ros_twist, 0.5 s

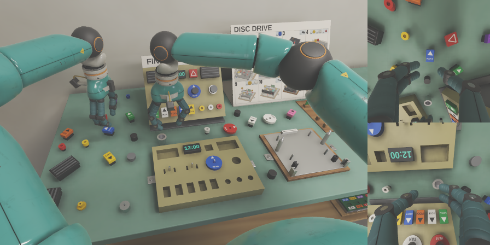R 553 95 882, -1 -1 -100, 0 100 -1, 41, tips 0 -30 145, 12 28 146, -12 29 146. L 614 278 882, -1 0 -100, 92 -38 -1, 35, tips 0 27 145, 12 -26 147, -12 -26 147. Base. Camera 69 153 1319, 73 -16 -67, -20 -98 1

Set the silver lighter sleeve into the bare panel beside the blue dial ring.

right_twist: {linear: {x: -0.002, y: 0.042, z: -0.052}, angular: {x: 0.00, y: 0.00, z: 0.00}}
right_gripper: {position: 0.041}
right_thumb: {thumb_x: 0.000, thumb_y: 0.000, thumb_z: 0.000}
right_index: {index_x: 0.000, index_y: 0.000, index_z: 0.000}
right_middle: {middle_x: 0.000, middle_y: 0.000, middle_z: 0.000}
left_twist: {linear: {x: 0.013, y: 0.026, z: -0.049}, angular: {x: -0.01, y: -0.01, z: -0.03}}
left_gripper: {position: 0.035}
left_thumb: {thumb_x: 0.000, thumb_y: 0.000, thumb_z: 0.000}
left_index: {index_x: 0.000, index_y: 0.000, index_z: 0.000}
left_middle: {middle_x: 0.000, middle_y: 0.000, middle_z: 0.000}
cmd_vel: {linear: {x: 0.000, y: 0.000}, angular: {z: 0.000}}
